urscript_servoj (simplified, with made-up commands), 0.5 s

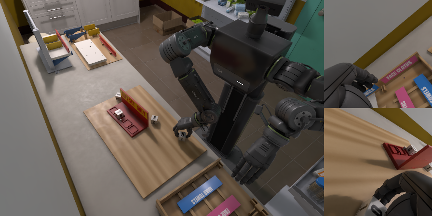R joints 106 -9 -130 104 86 -81 164, 411 1 34, 0 0 -100, 58 -81 0, 31, tips 13 17 104, 20 61 105, 6 61 105, -8 33 55, -18 33 49. L joints 137 72 -122 120 81 -69 49, 486 298 275, 0 0 -100, -100 0 0, 81, tips 13 10 103, 18 -89 104, 3 -90 105, -11 -90 102, -24 -88 86. Torso joints 725. Base. Camera 870 329 828, -47 -48 -74, -75 67 3
right: servoj([1.8570, -0.1524, -2.2696, 1.8199, 1.4938, -1.4090, 2.8644])
right: rq_move(158)
right: set_thumb([0.013, 0.017, 0.104])
right: set_index([0.020, 0.061, 0.105])
right: set_middle([0.006, 0.061, 0.105])
right: set_ring([-0.008, 0.033, 0.055])
right: set_little([-0.018, 0.033, 0.049])
left: servoj([2.3943, 1.2560, -2.1349, 2.1016, 1.4118, -1.2031, 0.8600])
left: rq_move(0)
left: set_thumb([0.013, 0.010, 0.103])
left: set_index([0.018, -0.089, 0.104])
left: set_middle([0.003, -0.090, 0.105])
left: set_ring([-0.011, -0.090, 0.102])
left: set_little([-0.024, -0.088, 0.086])
set_torso([0.725])
set_base([0.000, 0.000, 0.0000])

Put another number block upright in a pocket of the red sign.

right: servoj([1.8733, -0.1110, -2.2658, 1.8184, 1.4254, -1.3880, 2.7493])
right: rq_move(217)
right: set_thumb([0.015, 0.043, 0.096])
right: set_index([0.019, 0.048, 0.101])
right: set_middle([0.004, 0.048, 0.100])
right: set_ring([-0.008, 0.033, 0.052])
right: set_little([-0.017, 0.033, 0.046])
left: servoj([2.3959, 1.2542, -2.1336, 2.1001, 1.4147, -1.2050, 0.8594])
set_torso([0.724])
set_base([0.000, 0.000, 0.0001])
